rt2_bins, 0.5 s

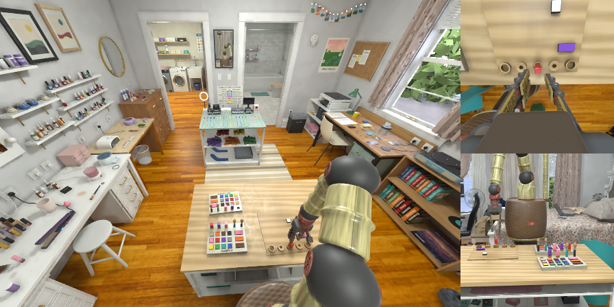R 361 -305 143, 0 0 -100, -17 -99 0, 35. Base. Camera 60 165 1092, 76 -20 -61, -25 -97 0

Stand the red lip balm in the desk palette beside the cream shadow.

0 128 128 91 128 128 128 187 128 128 128
